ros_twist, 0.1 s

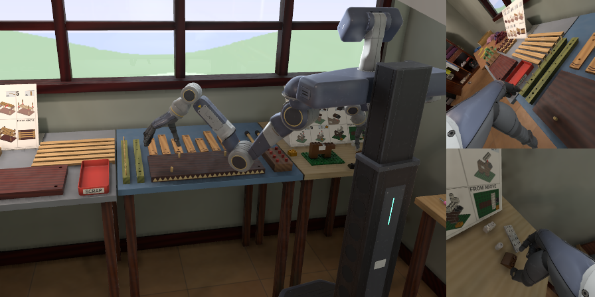R 390 -356 51, 0 0 -100, 4 -100 0, 25, tips 15 19 124, 15 74 125, 7 43 74, -10 40 66, -22 39 60. L 433 580 167, 0 0 -100, -50 -87 0, 96, tips 15 12 123, 21 -106 124, 4 -106 125, -13 -107 122, -28 -104 102. Base. Camera -1062 970 804, 85 -36 -39, -38 -92 3

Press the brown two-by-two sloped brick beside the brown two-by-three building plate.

right_twist: {linear: {x: 0.000, y: 0.000, z: 0.000}, angular: {x: 0.00, y: 0.00, z: 0.00}}
right_gripper: {position: 0.025}
right_thumb: {thumb_x: 0.000, thumb_y: 0.000, thumb_z: 0.000}
right_index: {index_x: 0.000, index_y: 0.000, index_z: 0.000}
right_middle: {middle_x: 0.000, middle_y: 0.000, middle_z: 0.000}
right_ring: {ring_x: 0.000, ring_y: 0.000, ring_z: 0.000}
right_little: {little_x: 0.000, little_y: 0.000, little_z: 0.000}
left_twist: {linear: {x: 0.000, y: 0.000, z: 0.000}, angular: {x: 0.00, y: 0.00, z: 0.00}}
left_gripper: {position: 0.096}
left_thumb: {thumb_x: 0.000, thumb_y: 0.000, thumb_z: 0.000}
left_index: {index_x: 0.000, index_y: 0.000, index_z: 0.000}
left_middle: {middle_x: 0.000, middle_y: 0.000, middle_z: 0.000}
left_ring: {ring_x: 0.000, ring_y: 0.000, ring_z: 0.000}
left_little: {little_x: 0.000, little_y: 0.000, little_z: 0.000}
cmd_vel: {linear: {x: 0.000, y: 0.000}, angular: {z: 0.00}}
